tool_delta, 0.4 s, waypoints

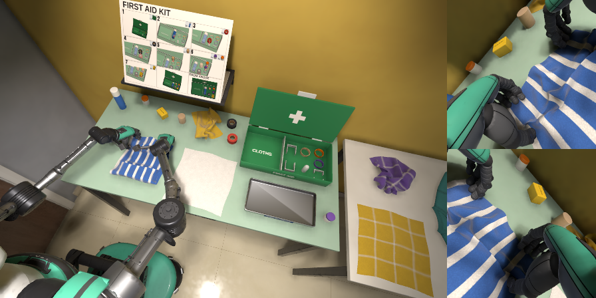R -246 1004 549, -1 100 0, -8 0 100, 52, tips 15 13 124, 21 80 126, 4 80 125, -12 81 121, -27 83 110. L -410 1005 581, 0 100 0, -52 0 -85, 52, tips 15 -13 124, 21 -80 125, 5 -81 125, -12 -81 121, -27 -83 109. Base. Camera 1019, 5 87 48, 100 -5 0

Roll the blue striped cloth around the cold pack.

R499502505502500500489t500505500i500494499m500495500r500495500l500497500 L499497505499500500490t500495501i500505500m499505500r500505500l500504500
